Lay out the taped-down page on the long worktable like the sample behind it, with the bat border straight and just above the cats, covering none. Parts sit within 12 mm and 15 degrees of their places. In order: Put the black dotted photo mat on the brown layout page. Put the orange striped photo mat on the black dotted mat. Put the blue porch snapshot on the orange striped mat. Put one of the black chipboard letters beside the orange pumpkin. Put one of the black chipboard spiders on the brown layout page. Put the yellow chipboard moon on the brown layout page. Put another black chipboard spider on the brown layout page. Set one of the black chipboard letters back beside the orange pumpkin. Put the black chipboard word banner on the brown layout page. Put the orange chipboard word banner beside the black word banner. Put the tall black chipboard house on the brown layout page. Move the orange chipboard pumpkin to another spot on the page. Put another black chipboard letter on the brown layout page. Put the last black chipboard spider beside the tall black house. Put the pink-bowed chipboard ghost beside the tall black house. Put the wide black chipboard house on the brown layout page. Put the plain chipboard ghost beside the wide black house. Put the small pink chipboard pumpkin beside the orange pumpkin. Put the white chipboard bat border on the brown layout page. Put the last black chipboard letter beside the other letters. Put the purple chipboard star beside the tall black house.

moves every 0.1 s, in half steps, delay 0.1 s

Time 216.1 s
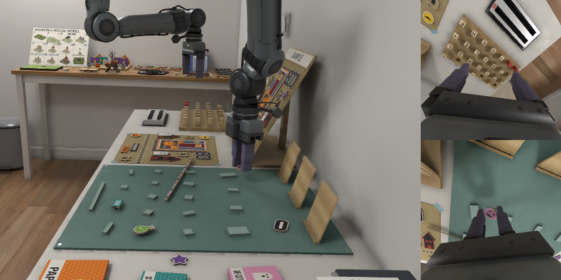C516 R521591503500600500553500415028e521466449 L484556662500600500447500585094e409511611

R418500582500486500500e498548544
R418500582500488500500
R418500582500488500500
R417502581500486500500
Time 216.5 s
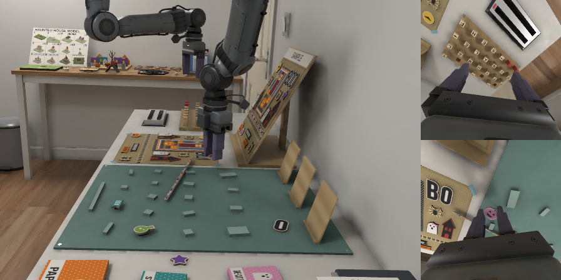C516 R503590522500600500562500421028e520477459 L484556662500600500447500585094e409511611

R418500582500486500500
R418500582500486500500
R419500580500486500500
R418500582500488500500
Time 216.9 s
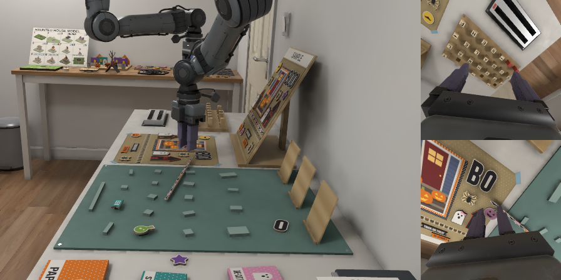C516 R485591540500600500570500428028e515491473 L484556662500600500447500585094e409511611

R418500582500488500500
R418500582500486500500
R418500582500486500500
R418502582500488500500
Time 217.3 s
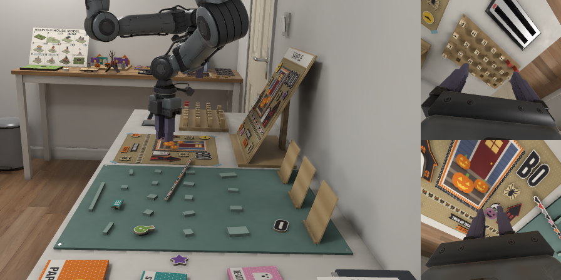C516 R466591558501600500577500436028e505502491 L484556662500600500447500585094e409511611

R417510581500486500500
R421516577500486500500
R429518574500488500500
R443522559502492501500
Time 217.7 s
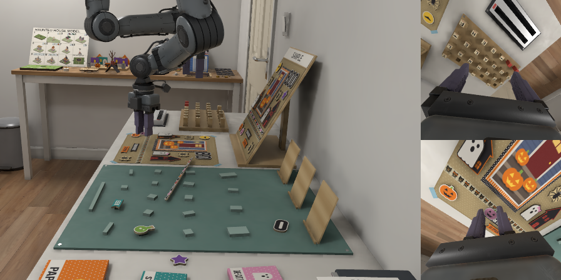C516 R448593576501600500583499444028e493507512 L484556662500600500447500585094e409511611

R462526539502494501500
R482526518
R493522505
R500516500
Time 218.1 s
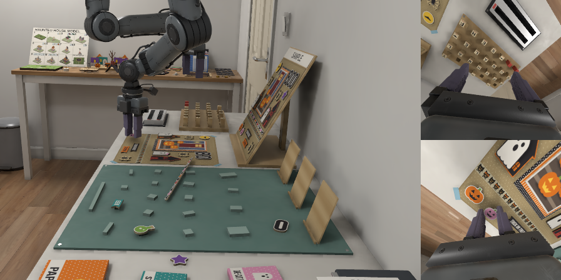C516 R439599586501600500586500449028e486506525 L484556662500600500447500585094e409511611

R501510498
R500504500500500500510
R500502500500500500506
hold
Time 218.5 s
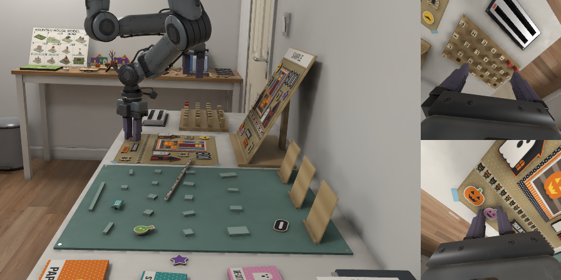C516 R439601586500600500586500449028e486506525 L484556662500600500447500585094e409511611

hold
hold
hold
hold
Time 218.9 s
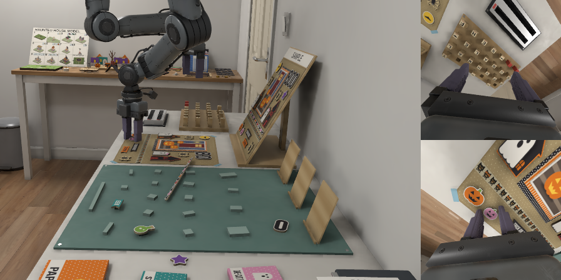C516 R439601586500600500586500449034e486506525 L484556662500600500447500585094e409511611

hold
R500492500
R501482498500502500493
R505474489500510500500
R513470475500522500500
